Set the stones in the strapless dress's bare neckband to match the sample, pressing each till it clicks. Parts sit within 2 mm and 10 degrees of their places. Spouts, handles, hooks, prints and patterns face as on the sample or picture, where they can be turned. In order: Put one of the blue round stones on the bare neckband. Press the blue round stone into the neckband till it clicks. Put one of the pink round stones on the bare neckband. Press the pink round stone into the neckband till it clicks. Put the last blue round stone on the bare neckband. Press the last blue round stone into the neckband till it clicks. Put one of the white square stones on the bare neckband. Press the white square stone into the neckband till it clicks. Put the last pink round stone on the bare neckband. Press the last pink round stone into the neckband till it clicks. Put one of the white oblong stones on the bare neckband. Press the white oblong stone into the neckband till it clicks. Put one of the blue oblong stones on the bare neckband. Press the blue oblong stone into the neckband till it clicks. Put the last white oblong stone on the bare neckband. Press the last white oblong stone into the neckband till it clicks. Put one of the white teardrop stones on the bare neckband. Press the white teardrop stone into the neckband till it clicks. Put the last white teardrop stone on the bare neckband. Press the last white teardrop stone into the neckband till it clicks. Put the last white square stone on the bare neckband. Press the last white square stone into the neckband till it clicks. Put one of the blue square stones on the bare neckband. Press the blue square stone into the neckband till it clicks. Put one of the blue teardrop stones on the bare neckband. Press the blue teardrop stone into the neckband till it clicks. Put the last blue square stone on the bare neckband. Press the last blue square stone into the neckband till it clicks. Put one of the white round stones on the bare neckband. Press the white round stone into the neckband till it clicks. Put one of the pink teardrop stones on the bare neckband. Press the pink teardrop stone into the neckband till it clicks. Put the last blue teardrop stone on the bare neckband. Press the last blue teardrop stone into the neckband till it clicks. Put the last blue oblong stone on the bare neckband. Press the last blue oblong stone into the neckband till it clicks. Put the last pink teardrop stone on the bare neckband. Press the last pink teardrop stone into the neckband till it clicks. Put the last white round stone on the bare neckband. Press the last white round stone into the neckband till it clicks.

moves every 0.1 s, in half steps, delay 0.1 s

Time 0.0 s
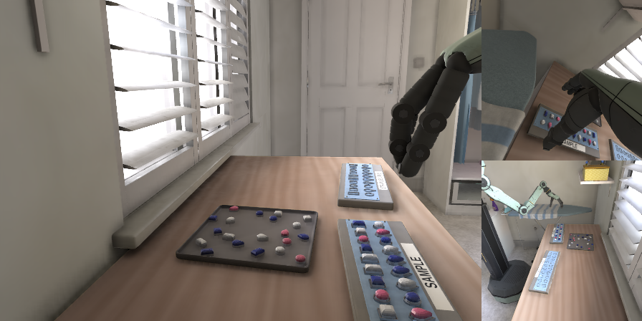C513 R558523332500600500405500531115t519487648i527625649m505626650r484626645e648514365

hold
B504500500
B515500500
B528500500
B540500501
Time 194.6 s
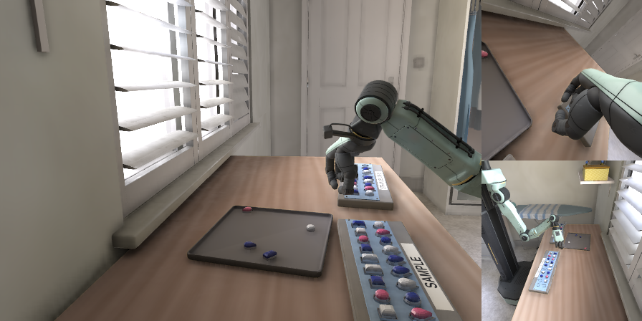C513 R558573461500600501487499599010t522535629i524577631m508552589r486549579e639560419

R423500432498504501500
R421500432498504501500
R422500434
R422500434499502503500
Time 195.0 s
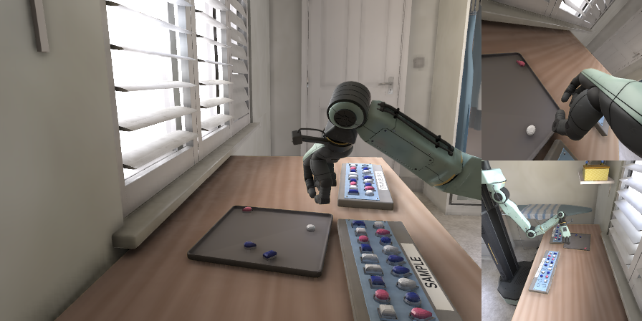C513 R540573446501600500491500600010t522535629i524577631m508552589r486549579e624554414

R424500433499504503500
R424500433
R422504434500504500500
R426508437
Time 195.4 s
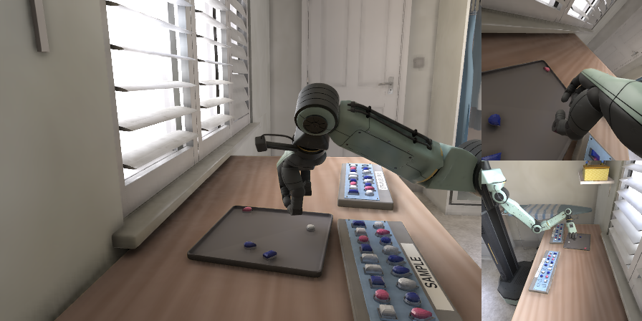C513 R521573429500600500494500600010t522535629i524577631m508552589r486549579e606541406

R432512441499502503500
R442518449499502503500
R451522460
R466528474
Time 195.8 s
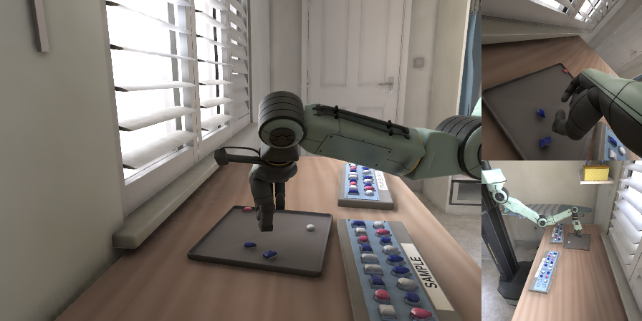C513 R508576418501600501496499600010t522535629i524577631m508552589r486549579e597532401

R480530485499502503500
R490520493
R497506497498500501500
hold
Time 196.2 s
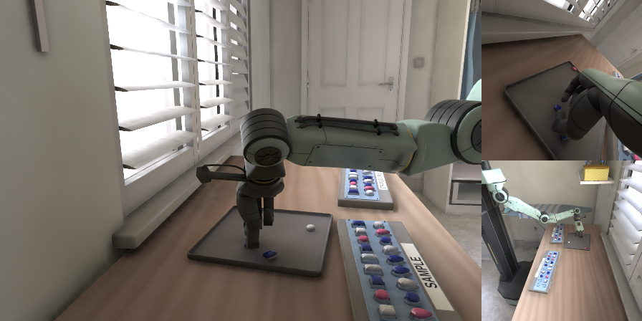C513 R503581414500600501497499600010t522535629i524577631m508552589r486549579e593526398

hold
R497508503i500499500
R495514504t500504500i500495500
R495512504
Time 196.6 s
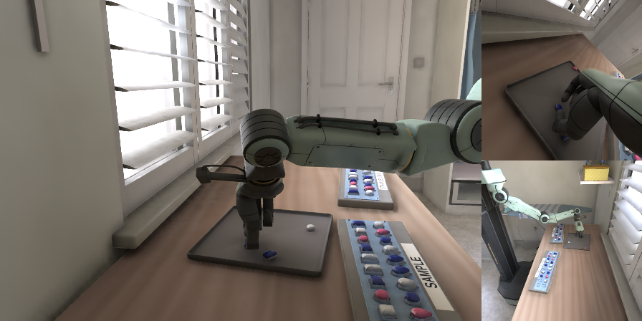C513 R502582414500600500497500600010t522536629i524577631m508552589r486549579e592525399

R498506501t500504500i500495500
R500502500i501495500
Ri501495500
Rt500498500i501495500
